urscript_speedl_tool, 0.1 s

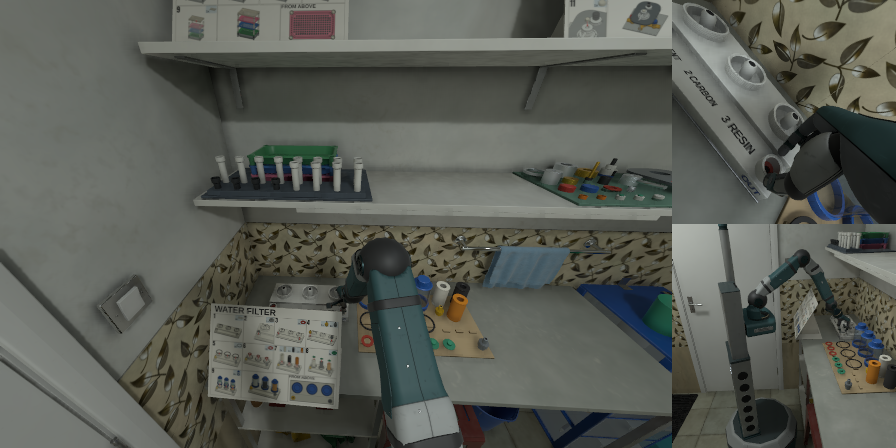R 28 784 646, 0 100 0, -16 0 99, 16, tips 15 25 124, 15 69 125, 7 43 70. Base. Camera 847, 0 50 86, 100 0 0

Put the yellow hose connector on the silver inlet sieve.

speedl(in_tool([0.000, 0.000, 0.000, 0.00, 0.00, 0.00]), a=5)
rq_move(212)
set_thumb([0.000, 0.000, 0.000])
set_index([0.000, 0.000, 0.000])
set_middle([0.000, 0.000, 0.000])
set_base([0.000, 0.000, 0.00])
